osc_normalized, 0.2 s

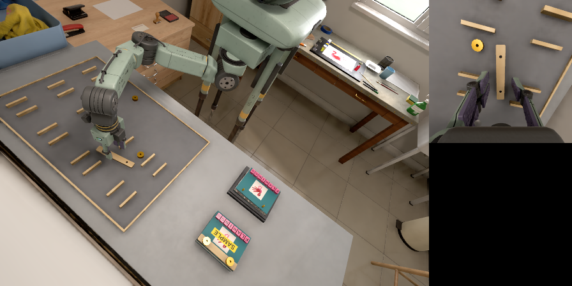R 772 -96 851, -1 1 -100, 97 23 -1, 45. Base. Camera 990 278 1554, -58 -14 -80, -56 79 26

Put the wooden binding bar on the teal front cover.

[0.006, -0.011, -0.070, 0.000, 0.000, 0.000, 0.25, 0.000, 0.000, 0.000]
